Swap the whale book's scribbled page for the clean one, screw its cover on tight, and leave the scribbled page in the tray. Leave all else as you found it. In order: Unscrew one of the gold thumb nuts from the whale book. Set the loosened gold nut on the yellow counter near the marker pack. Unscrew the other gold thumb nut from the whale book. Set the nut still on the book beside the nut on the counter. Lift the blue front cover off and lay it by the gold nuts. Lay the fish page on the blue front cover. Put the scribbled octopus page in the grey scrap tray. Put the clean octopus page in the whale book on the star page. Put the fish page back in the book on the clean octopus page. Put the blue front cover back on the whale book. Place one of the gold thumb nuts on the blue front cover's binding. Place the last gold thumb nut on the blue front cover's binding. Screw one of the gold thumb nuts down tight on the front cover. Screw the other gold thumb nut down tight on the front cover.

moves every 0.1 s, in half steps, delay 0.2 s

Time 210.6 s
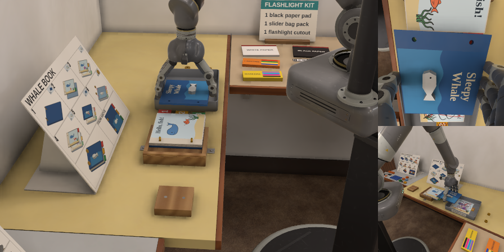C531 R498677596498600498400498508146t500414677i530584678m500584678r470584679e557529576

R488498403
R490498408502500501500
R489504421
R492510433
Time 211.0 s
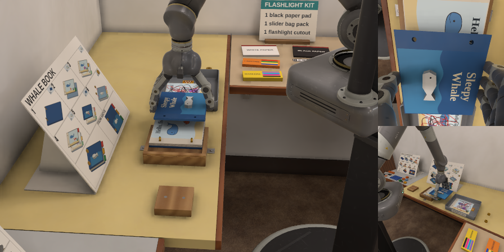C531 R496676576499600499400499507146t500414677i530584678m500584678r470584679e554528567

R495512452
R498512466
R499508482
hold
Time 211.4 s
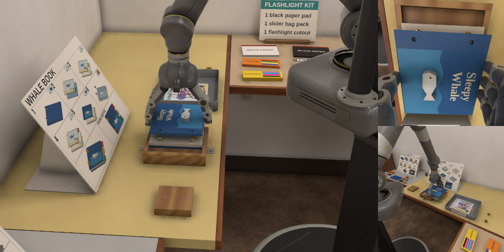C531 R494678561498600500400498508146t500414677i530584678m500584678r470584679e551528559

hold
hold
hold
R498500499t500507502i500495502m500495502r500498500
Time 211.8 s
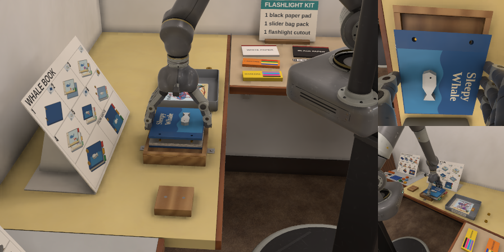C531 R494679559498600500400498507146t500414677i530584678m500584678r470584679e550529558

R498502499
R498506499
R500508500
hold
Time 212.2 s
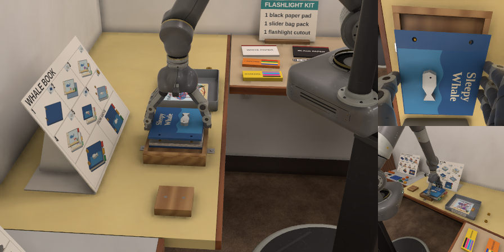C531 R493680559498600500400498507146t500414677i530584679m500584679r470584679e550529558

R500502500502500501500
hold
hold
R502498501
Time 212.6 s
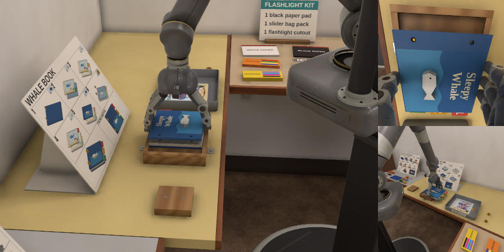C531 R493681559498600500400498507146t500414677i530583679m500583679r470584679e549529558

hold
R502500501
hold
hold
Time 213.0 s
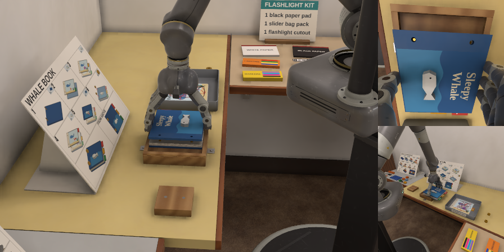C531 R494681559498600500400498507146t500414677i530583679m500583679r470584679e550529558

R502498501
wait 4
R498500499
hold
hold
R500498500
